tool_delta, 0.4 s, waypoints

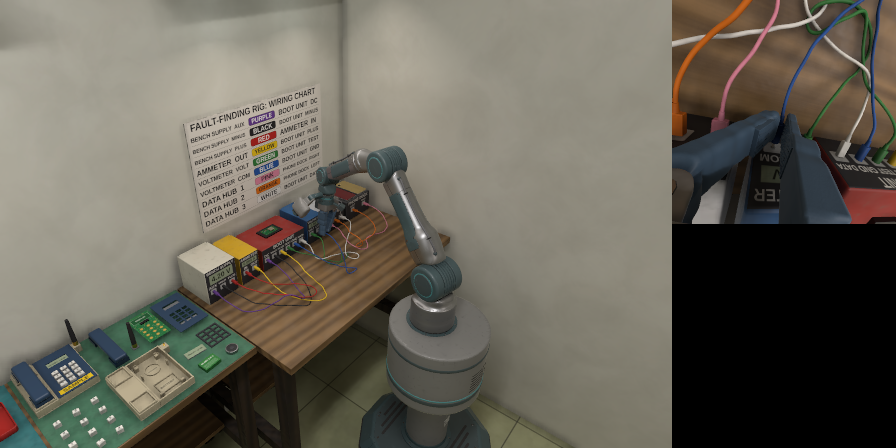R -69 1033 1684, -11 99 -12, -64 -16 -75, 8. Base. Camera 1087, -1 51 86, 100 1 0

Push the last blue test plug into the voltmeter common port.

R495500501500500500499
